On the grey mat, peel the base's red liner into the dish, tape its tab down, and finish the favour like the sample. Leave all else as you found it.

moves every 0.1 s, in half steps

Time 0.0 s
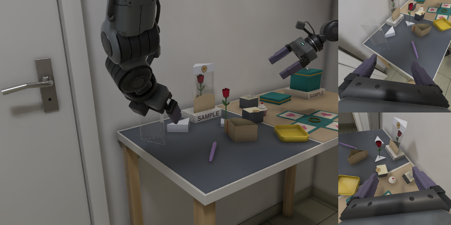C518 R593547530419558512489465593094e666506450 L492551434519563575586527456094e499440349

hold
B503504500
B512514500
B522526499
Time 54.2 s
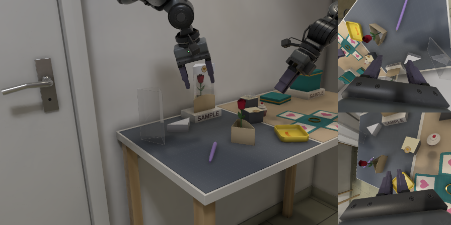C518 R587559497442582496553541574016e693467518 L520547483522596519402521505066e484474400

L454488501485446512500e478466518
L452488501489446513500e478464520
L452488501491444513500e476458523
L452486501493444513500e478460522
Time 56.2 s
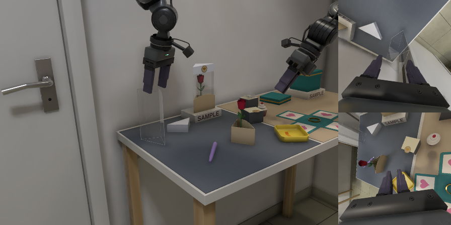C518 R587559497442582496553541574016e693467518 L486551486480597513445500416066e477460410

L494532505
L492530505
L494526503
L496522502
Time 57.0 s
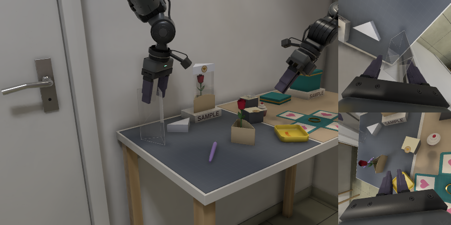C518 R587559497442582496553541574016e693467518 L484558487480597513445500416066e479463411

hold
L500500500
L500500500500500500496
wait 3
L500500500500500500497
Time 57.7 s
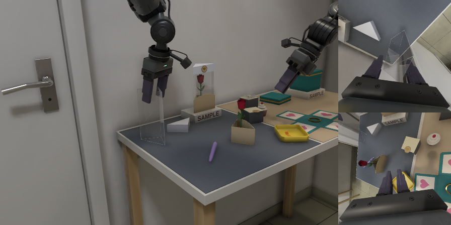C518 R587559497442582496553541574016e693467518 L484558487480597513445500416059e479463411

hold
L500500500500500500497
hold
L500500500500500500497
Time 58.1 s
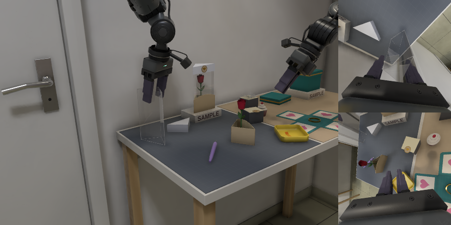C518 R587559497442582496553541574016e693467518 L484558487480597513445500416053e479463411

hold
L500500500500500500497
hold
L500500500500500500497
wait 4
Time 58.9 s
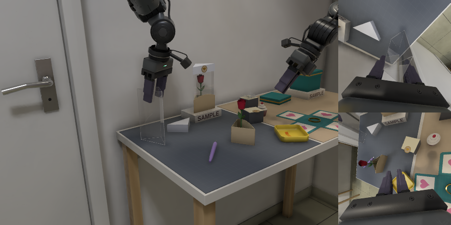C518 R587559497442582496553541574016e693467518 L484558487480597513445500416050e479463411

L506474499498504500500
L514450497496512500500
L524450496492526503500e487474507
L531462491488540503500
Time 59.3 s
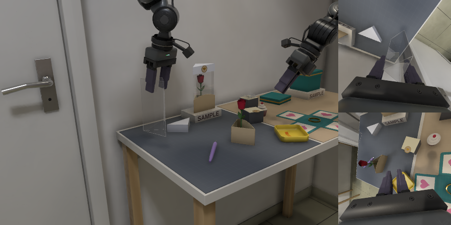C518 R586559497442582496553541574016e693468518 L488550486480597512434496425050e477460411

L535470490486546501500
L535476488486548499500
L533480491486548499500e494472521
L531480491486546501500e491458529
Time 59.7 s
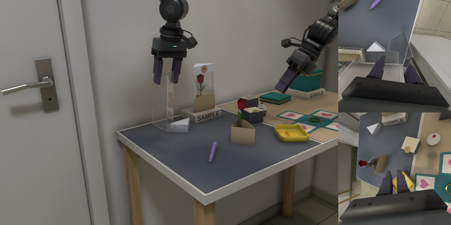C518 R587559497442582496553541574016e693467518 L495544484484598508412489454050e476455415

L527482493488546501500e491452531
L529484491488546499500e493454531
L529484491488546499500e495452533
L527484491488546497500e499460528
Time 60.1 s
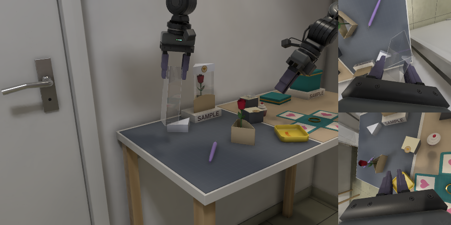C518 R587559497442582496553541574016e693468518 L502541482486599505402486489050e474445421

L525484493488548497500e500470522
L525486491488548497500e503468526
L525486491490548497500e502468522
L523484494490546497500e504476520
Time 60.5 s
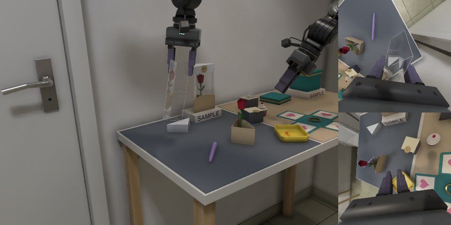C518 R587559497442582497553541574016e693467518 L507537480489599501404489526050e474438426

L525486493490546497500e504472522
L525486493492548497500e504466522
L523486492491548495500e504474516
L523486492489546495500
